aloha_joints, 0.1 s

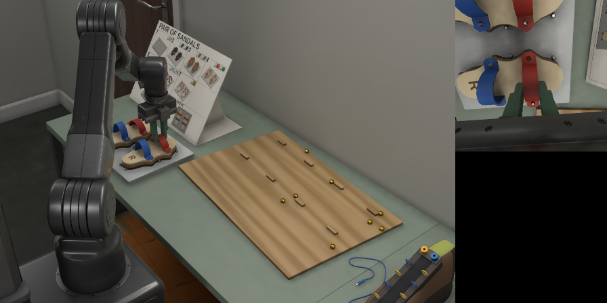R joints -50 58 67 0 55 -41, 497 420 75, -1 0 -100, 100 2 -1, 22. Torso joints 496. Base. Camera -298 -968 1071, 50 66 -55, 79 -61 -1
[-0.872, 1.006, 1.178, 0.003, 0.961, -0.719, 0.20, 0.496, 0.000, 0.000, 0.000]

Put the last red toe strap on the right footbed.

[-0.876, 1.013, 1.180, -0.008, 0.954, -0.709, 0.31, 0.496, 0.000, 0.000, 0.000]
